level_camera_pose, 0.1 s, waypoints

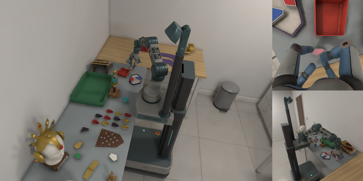R 56 1225 1782, -17 98 -6, -37 0 93, 42, tips 0 -31 158, 21 0 125, 0 30 157, -21 0 125. Base. Camera 2034, 5 66 75, 100 -8 0
R514806695483598494463500593042t500500500i500500500m500500500r500500500 B500500500

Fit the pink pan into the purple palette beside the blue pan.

R514809696 B499500500
